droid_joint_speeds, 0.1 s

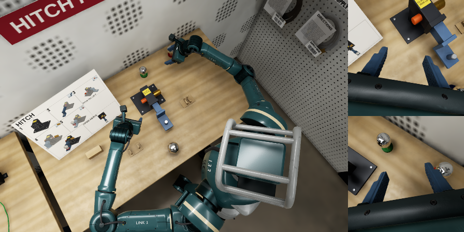R joints 54 43 -33 88 -122 79 -7, 623 -288 159, 58 22 -78, 49 -86 11, 70. L joints 98 46 -93 105 -87 55 -3, 518 92 187, 34 -48 -81, -87 -48 -8, 68. Torso joints 403. Base. Camera 174 214 1179, 20 -25 -95, -76 -65 1

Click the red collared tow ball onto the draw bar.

[0.20, -0.05, -0.01, -0.56, -0.21, -0.03, 0.24, 0.33, 0.15, 0.24, -0.01, 0.32, -0.17, 0.17, 0.82, 0.38, 0.000, 0.000, 0.000, 0.00]
